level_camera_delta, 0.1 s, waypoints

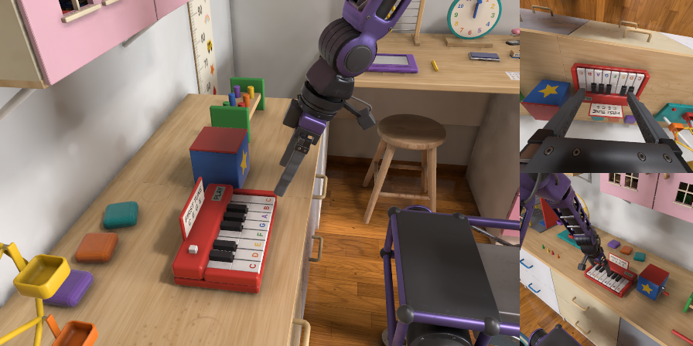R 28 405 590, -37 93 5, -15 0 -99, 80. Camera 570, -2 56 83, 100 4 0

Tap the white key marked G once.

done
